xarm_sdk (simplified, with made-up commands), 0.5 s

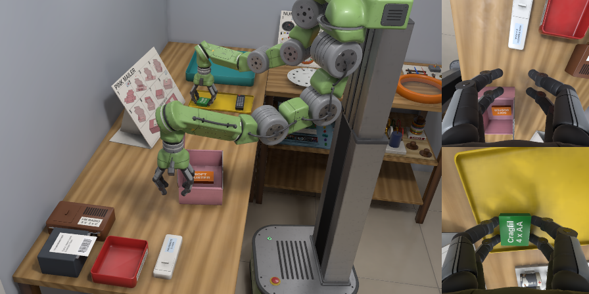R 475 -497 19, 0 0 -100, -97 25 0, 49, tips 18 -32 146, 18 32 146, -18 31 147, -18 -34 147. L 546 351 178, 0 0 -100, 100 -3 0, 42, tips 18 29 147, 18 -29 147, -18 -29 146, -18 28 147. Base. Camera 441 1423 1070, -2 -82 -57, -100 1 3
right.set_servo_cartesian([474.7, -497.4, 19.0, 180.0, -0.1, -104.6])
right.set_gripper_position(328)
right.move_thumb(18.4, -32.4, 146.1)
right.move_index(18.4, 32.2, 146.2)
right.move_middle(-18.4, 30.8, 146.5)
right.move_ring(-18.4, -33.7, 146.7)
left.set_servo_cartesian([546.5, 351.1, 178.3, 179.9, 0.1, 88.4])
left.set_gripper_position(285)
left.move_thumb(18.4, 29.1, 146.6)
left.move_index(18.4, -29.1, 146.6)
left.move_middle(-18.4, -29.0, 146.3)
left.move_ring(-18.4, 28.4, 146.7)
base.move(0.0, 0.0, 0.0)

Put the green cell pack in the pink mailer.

right.set_servo_cartesian([474.7, -494.0, 71.4, 179.8, -0.1, -104.3])
right.set_gripper_position(215)
right.move_thumb(18.4, -20.4, 144.1)
right.move_index(18.4, 14.7, 142.1)
right.move_middle(-18.4, 13.6, 142.4)
right.move_ring(-18.4, -14.9, 142.6)
left.set_servo_cartesian([546.5, 351.0, 178.4, 179.9, 0.1, 88.4])
left.set_gripper_position(288)
left.move_thumb(18.5, 29.2, 146.6)
left.move_middle(-18.4, -29.7, 146.3)
base.move(0.0, -0.1, 0.0)
